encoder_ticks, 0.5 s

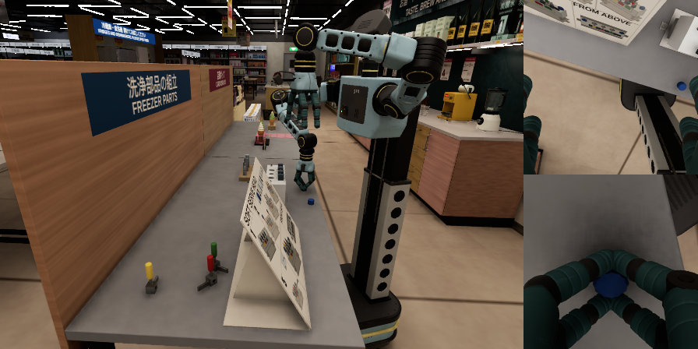R joints 80 30 -125 125 -123 64 144, 269 -89 842, 0 0 -100, -78 63 0, 0, tips 19 -3 129, 19 6 130, -19 4 130, -19 -5 130. L joints 139 55 -123 93 -63 98 -57, 466 305 1230, 0 0 -100, 0 -100 0, 112, tips 19 66 131, 19 -66 131, -19 -66 131, -19 66 131. Torso joints 781. Base. Camera 806 1121 1375, -25 -91 -34, -97 26 2
2957,2390,627,3465,652,2779,3688,0,19,-3,129,19,6,130,-19,4,130,-19,-5,130,3634,2668,654,3110,1332,3166,1398,112,19,66,131,19,-66,131,-19,-66,131,-19,66,131,781,0,0,2048

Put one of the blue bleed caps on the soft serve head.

3038,2452,684,3525,757,2823,3687,0,19,24,110,19,-34,97,-19,-34,97,-19,33,98,3634,2668,654,3109,1332,3167,1398,112,19,66,131,19,-66,131,-19,-66,131,-19,66,131,781,0,0,2048
